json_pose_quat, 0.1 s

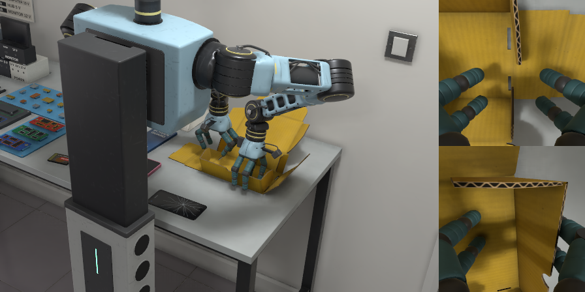R 326 -146 25, -18 0 -98, -98 1 18, 71, tips 19 -43 131, 19 44 131, -19 44 131, -19 -43 131. L 388 10 44, 0 0 -100, -4 100 0, 57, tips 19 37 119, 19 -37 119, -19 -37 119, -19 37 119. Base. Camera -971 -872 986, 73 47 -50, 56 -83 5
{"right": {"position": [0.326, -0.146, 0.025], "rotation": [0.062, 0.702, -0.707, -0.062], "gripper": 0.071, "thumb": [0.019, -0.043, 0.131], "index": [0.019, 0.044, 0.131], "middle": [-0.019, 0.044, 0.131], "ring": [-0.019, -0.043, 0.131]}, "left": {"position": [0.388, 0.010, 0.044], "rotation": [0.001, -0.019, 1.000, -0.001], "gripper": 0.057, "thumb": [0.019, 0.037, 0.119], "index": [0.019, -0.037, 0.119], "middle": [-0.019, -0.037, 0.119], "ring": [-0.019, 0.037, 0.119]}, "base": [0.000, 0.000, 0.000]}

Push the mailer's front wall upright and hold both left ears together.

{"right": {"position": [0.327, -0.147, 0.017], "rotation": [0.074, 0.702, -0.705, -0.072], "gripper": 0.081, "thumb": [0.019, -0.052, 0.130], "index": [0.019, 0.043, 0.131], "middle": [-0.019, 0.045, 0.131], "ring": [-0.019, -0.053, 0.131]}, "left": {"position": [0.391, 0.010, 0.045], "rotation": [0.001, -0.020, 1.000, -0.001]}}
